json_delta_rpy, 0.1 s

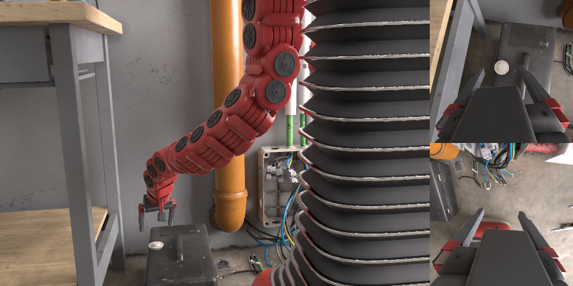R 543 -98 493, 0 0 -100, 0 -100 0, 80. L 466 458 267, 53 12 -84, 23 -97 1, 80. Camera -775 383 789, 97 -9 -21, -10 -99 -3

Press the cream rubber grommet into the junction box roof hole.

{"right": {"position": {"x": 2.5, "y": -5.5, "z": -0.1}}, "left": {"position": {"x": 1.8, "y": 0.6, "z": -4.4}}}
